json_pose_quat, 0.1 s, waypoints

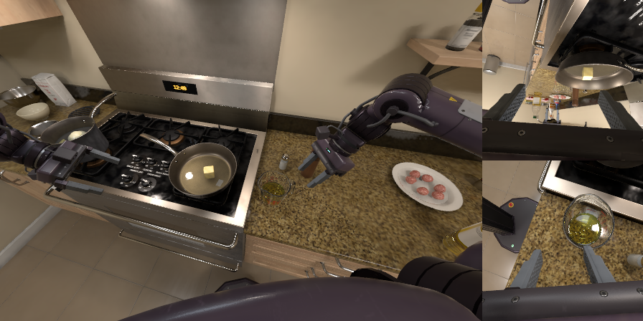R 394 -269 1127, 0 45 -90, 100 1 0, 56. L 486 327 1148, -8 -76 -64, 99 -10 0, 100. Base. Head -10 49. Camera 131 -13 1545, 65 -12 -75, -17 -98 0
{"right": {"position": [0.394, -0.269, 1.127], "rotation": [0.162, -0.685, -0.691, -0.162], "gripper": 0.056}, "left": {"position": [0.486, 0.327, 1.148], "rotation": [0.282, 0.673, 0.608, -0.313], "gripper": 0.100}, "base": [0.000, 0.000, 0.000], "head": [-0.175, 0.851]}

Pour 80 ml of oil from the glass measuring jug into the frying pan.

{"right": {"position": [0.390, -0.268, 1.131], "rotation": [0.162, -0.685, -0.691, -0.163]}, "left": {"position": [0.487, 0.328, 1.147], "rotation": [0.281, 0.676, 0.603, -0.316]}, "base": [0.000, -0.001, 0.000], "head": [-0.178, 0.850]}
